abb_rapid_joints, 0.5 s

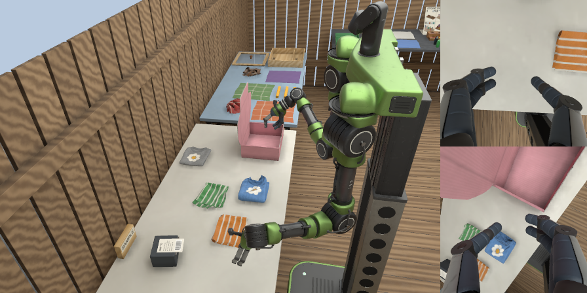R joints 57 -2 122 55 -94 105, 409 -484 274, 37 -9 -92, -81 -51 -28, 40, tips 0 -29 146, 12 28 146, -12 28 147. L joints 35 -8 113 47 -108 61, 431 335 166, 37 -1 -93, -1 -100 1, 59, tips 0 39 146, 12 -37 146, -12 -38 147. Torso joints 757. Base. Camera 211 1199 1299, 24 -79 -56, -97 -24 -7
T_ROB_R: MoveAbsJ [56.6,-2.1,121.8,55.3,-93.9,104.9], vmax, fine, tool0;
T_ROB_R: g_MoveTo 39.5;
T_ROB_R: Set_thumb [0.0,-28.9,145.5];
T_ROB_R: Set_index [11.5,27.5,146.4];
T_ROB_R: Set_middle [-11.5,27.9,146.7];
T_ROB_L: MoveAbsJ [34.5,-8.3,113.2,47.0,-108.2,61.1], vmax, fine, tool0;
T_ROB_L: g_MoveTo 58.9;
T_ROB_L: Set_thumb [0.0,38.6,145.6];
T_ROB_L: Set_index [11.5,-37.4,146.5];
T_ROB_L: Set_middle [-11.5,-37.5,146.5];
Set_torso [756.8];
Set_base [0.0,0.0,0.0];

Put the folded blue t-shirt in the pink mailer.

T_ROB_R: MoveAbsJ [56.6,-2.2,121.9,55.3,-93.9,105.0], vmax, fine, tool0;
T_ROB_R: g_MoveTo 39.4;
T_ROB_R: Set_thumb [0.0,-29.1,145.5];
T_ROB_R: Set_index [11.5,27.7,146.4];
T_ROB_R: Set_middle [-11.5,28.1,146.7];
T_ROB_L: g_MoveTo 59.5;
T_ROB_L: Set_thumb [0.0,38.0,145.7];
T_ROB_L: Set_index [11.5,-37.7,146.5];
T_ROB_L: Set_middle [-11.5,-37.4,146.6];
Set_base [8.2,-108.9,-0.1];
